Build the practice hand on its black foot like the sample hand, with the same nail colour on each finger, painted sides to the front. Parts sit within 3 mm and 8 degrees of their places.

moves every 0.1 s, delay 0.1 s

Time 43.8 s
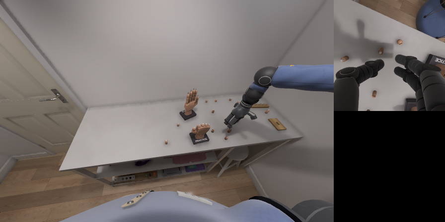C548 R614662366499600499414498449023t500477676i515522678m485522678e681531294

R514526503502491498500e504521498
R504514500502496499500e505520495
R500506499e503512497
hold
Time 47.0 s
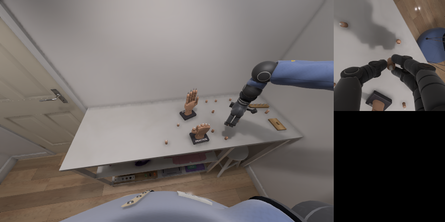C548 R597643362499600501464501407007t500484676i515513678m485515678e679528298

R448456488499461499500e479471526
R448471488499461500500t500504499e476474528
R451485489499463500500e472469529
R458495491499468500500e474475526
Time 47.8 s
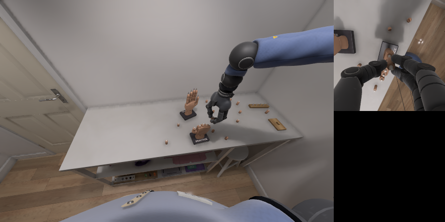C548 R566630355500600500547500412007t500484677i515513678m485515678e661510318

hold
R498500499500500500500
Rt500503499
hold
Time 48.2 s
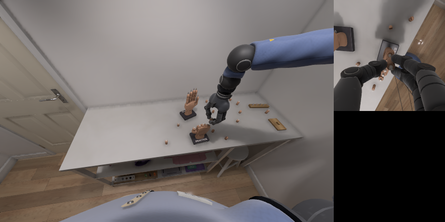C548 R565632354500600500548500412007t500484676i515513678m485515678e660511319

R499500499
R500504500
R501509501
R500512500499500500500
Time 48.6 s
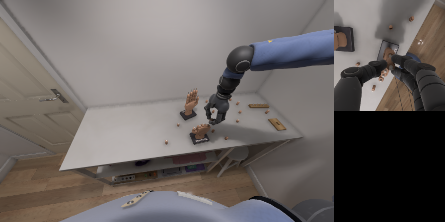C548 R566634355500600500548500412007t500484676i515513678m485515678e660512320

R499511500i500497499
R499506500
R499503499
R499501498
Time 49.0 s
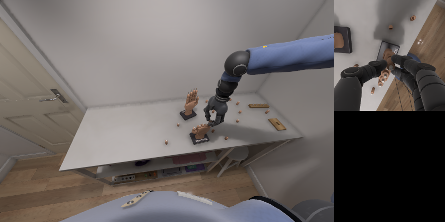C548 R566638355500600499548499412007t500484676i515513678m485515678e660515321

R499501498
R499501499
R499501500
R498501499
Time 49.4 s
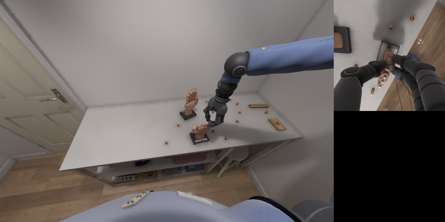C548 R566639355500600499548499412007t500484676i515513678m485515678e660516321

R498501499
R499500499
Re503499497
hold
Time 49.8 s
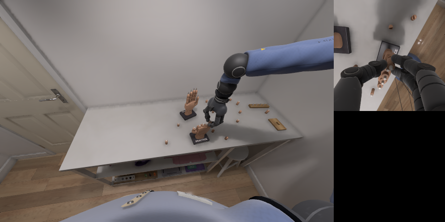C548 R566640355500600499548499412007t500484676i515513678m485515678e660515321

hold
R498501499
R498502500
R499501500i500498499
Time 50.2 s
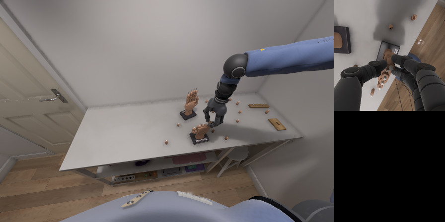C548 R566641355500600499548499412007t500484676i515513678m485515678e660516322

Rt500502499m500499499
Rt500501500i500499500m500499500
Rt500499500i500501500m500501500
Rt500497500i500502500m500502500
Rt500496500i500504500m500504500
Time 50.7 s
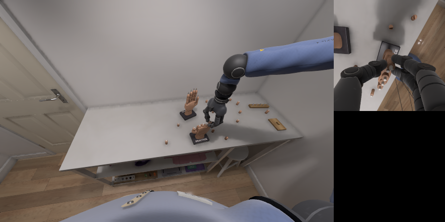C548 R566641355500600499548499412009t500483677i515514678m485515678e660516322

Rt500495500i500505500m500505500
Rt500497500i500506500
hold
R498497499t500498500i500503500m500502500
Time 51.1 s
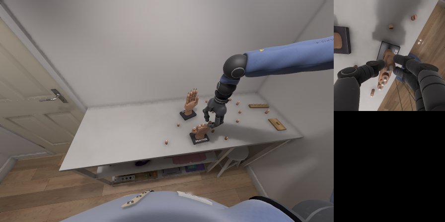C548 R566641355500600499548499412019t500479677i515519678m485520678e660516322

R498490499
R499480499t500499500
R499469499
R497463499e503482488
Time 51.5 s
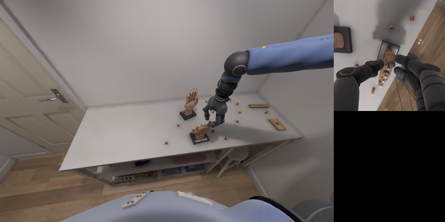C548 R566635355500600499548499412022t500477677i515521678m485522678e660512319

R489473503e496484498
R480491509e486492513
R466517519500499500500e471505534
R453537527e458517550
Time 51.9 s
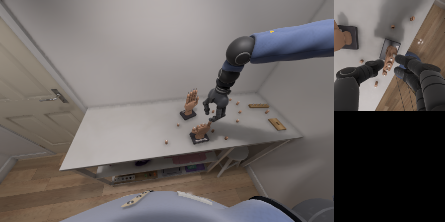C548 R560627359500600500548500412022t500477677i515521678m485522678e652507327

R445550532501499500500e449527557
R442555532501498500500e445534555
R443558530e444539550
R448557527e448542542
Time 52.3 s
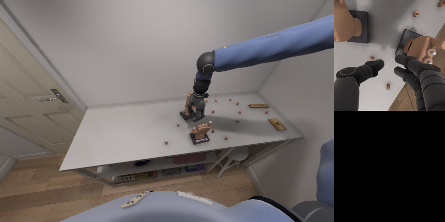C548 R536650372500600498550498413022t500477677i515521678m485522678e626520351

R462550520502499501500e461537529
R475542512
R488528505
R497516501
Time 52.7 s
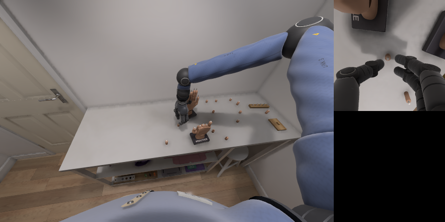C548 R521671380500600499551499414022t500477677i515521678m485522678e613533360

R499507499
hold
hold
hold
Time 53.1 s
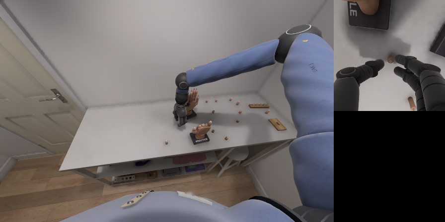C548 R521674380499600500551500414022t500477677i515521678m485522678e613535361

R499503499
R500508499
R500513499
R499516499
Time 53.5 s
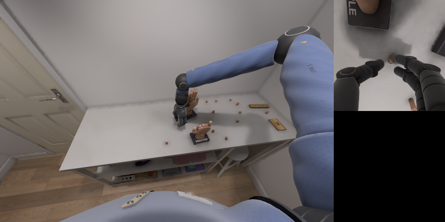C548 R521677380499600500551500414022t500477677i515521678m485522678e613538361

R499513499
R499509499t500504500i500495500m500496500
R499504499t500505500m500495500
Rt500505500i500495500
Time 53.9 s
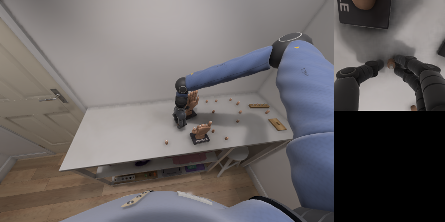C548 R521683380499600500551500414018t500479677i515519678m485520678e612541362

Rt500505500i500494500m500495500
Rt500505500i500495500m500495500
Rt500505500i500494500m500495500
Rt500501499i500498499m500499499
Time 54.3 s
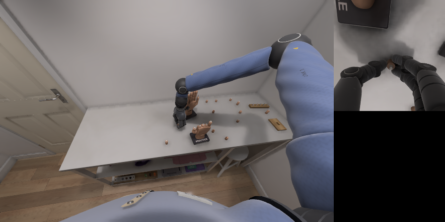C548 R521683380499600500551500414008t500484677i515514679m485515678e612541362

Rt500504498i500497498m500497498
hold
Rt500505498i500497499m500497499
R500498499
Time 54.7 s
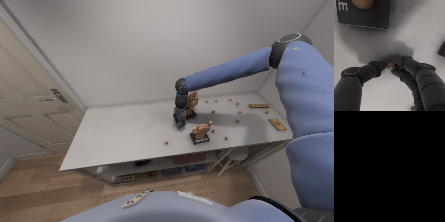C548 R521683380499600500551500414007t500484677i515513678m485515678e612541362

R503492500
R508484500
R521470500e522477487
R534457500
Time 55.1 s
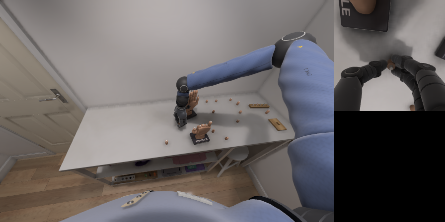C548 R524678380499600500551500414007t500485676i515513678m485515678e618535358

R547444497500501500500
R554436490
R552433479499501499500e553459453
R547432469499501499500e549460449
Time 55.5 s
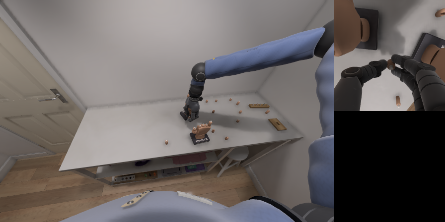C548 R545653378499600501550501413007t500485676i515513678m485515678e641518340

R538438460499501499500e545468448
R531447455499501499500e539477451
R522460458499501499500e529484460
R513475467
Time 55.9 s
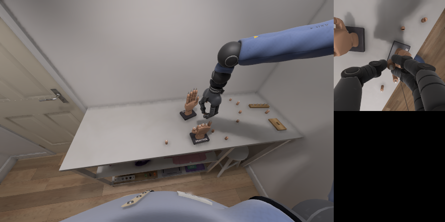C548 R562628362499600502548502413007t500485676i515513678m485515678e658507320

R506491480
R501502492
R500504497
R499501499
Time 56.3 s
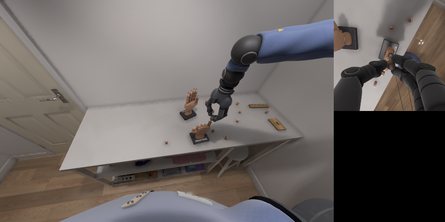C548 R565625355499600501548501412007t500485676i515513678m485515678e660507316

hold
hold
hold
hold
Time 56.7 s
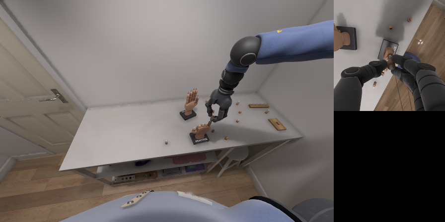C548 R565625354500600500548501412007t500485676i515513678m485515678e660506316

R500505501498500500500
R501511502497500500500
R500512501
R499511499
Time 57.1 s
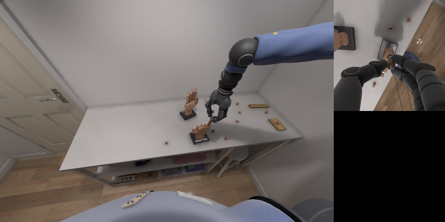C548 R566629355499600497548498412007t500485676i515513678m485515678e660509318

R499507499
R499503499
R498501499
R498501499
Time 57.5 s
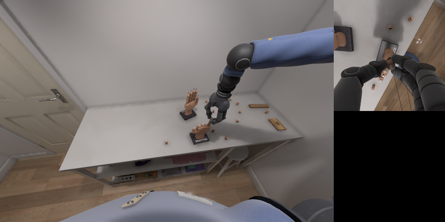C548 R566632355499600498548498412007t500485676i515513678m485515678e660511319

R499501499
R499501499
R499501499
R498501499
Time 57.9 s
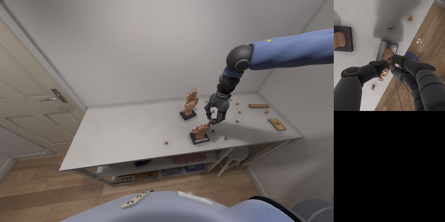C548 R566633355499600498548498412007t500485676i515513678m485515678e660511319

hold
R499499499
R499499499
hold
